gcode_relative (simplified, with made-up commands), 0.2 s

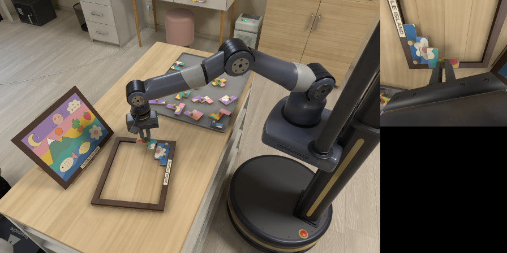R 520 471 867, 0 -1 -100, 73 69 -1, 10. Base. Camera 3 943 1645, 38 -58 -72, -84 -55 0

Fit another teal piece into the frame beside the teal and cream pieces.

G91 G1 X-0.4 Y-0.3 Z0.0 A0.0 B0.0 C0.0 S0.0
